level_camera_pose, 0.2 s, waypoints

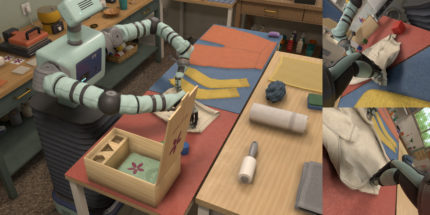R 117 983 1231, 9 99 -11, 55 5 83, 0, tips 12 36 105, 17 40 105, 5 40 106. L 64 959 1509, -2 99 -10, 22 10 97, 0, tips 12 -35 106, 18 -43 106, 3 -41 106. Base. Camera 1004, -2 58 81, 100 3 0
R529746558509599489555505583000t500500500i500500500m500500500 L516740627498599490522510597000t500500500i500500500m500500500 B500500500

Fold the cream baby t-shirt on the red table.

R529743557510599489555504584000t503523490i499487495m499492495 Lt503476491i498516492m501508496
